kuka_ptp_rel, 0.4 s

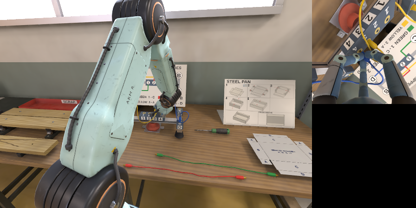R joints 17 32 114 107 28 -135, 594 -72 134, 66 25 -71, 68 21 70, 7, tips 0 -9 144, 12 4 145, -13 5 145. Torso joints 316. Base. Camera -146 -159 578, 87 14 -47, 14 -99 -3

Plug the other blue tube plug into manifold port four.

PTP_REL {A1 -1.10, A2 -0.32, A3 1.26, A4 6.02, A5 -1.54, A6 -7.56}
GRIP(0.0)
SET_index({index_x -1.0, index_y -0.1, index_z 0.0})
